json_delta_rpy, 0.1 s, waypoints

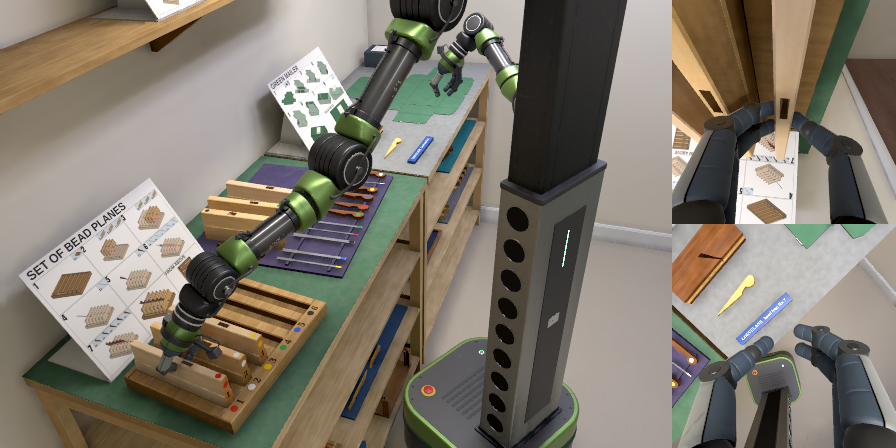R 503 -269 219, 34 -6 -94, -18 -98 0, 22, tips 0 -20 146, 12 19 147, -12 19 147. L 90 913 103, 40 12 -91, -39 92 -4, 11, tips 0 14 145, 12 -14 146, -12 -14 146. Base. Camera -812 1113 972, 69 -47 -55, -60 -79 -8

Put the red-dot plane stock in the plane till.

{"right": {"position": {"x": -0.2, "y": 0.5, "z": 0.3}, "rotation": {"roll": -0.1, "pitch": -0.2, "yaw": 0.1}, "grip": 0.17, "thumb": {"thumb_x": 0.0, "thumb_y": 0.4, "thumb_z": 0.2}, "index": {"index_x": 0.0, "index_y": -0.3, "index_z": -0.1}, "middle": {"middle_x": 0.0, "middle_y": -0.3, "middle_z": -0.1}}, "left": {"position": {"x": -0.5, "y": -0.8, "z": -0.2}, "rotation": {"roll": -0.6, "pitch": 0.4, "yaw": 0.0}, "grip": 0.00, "thumb": {"thumb_x": 0.0, "thumb_y": -2.0, "thumb_z": -1.0}, "index": {"index_x": 0.0, "index_y": 2.0, "index_z": -1.0}, "middle": {"middle_x": 0.0, "middle_y": 1.5, "middle_z": -1.0}}, "base": {"forward": 0.4, "left": -0.2, "turn_left": 0.0}}
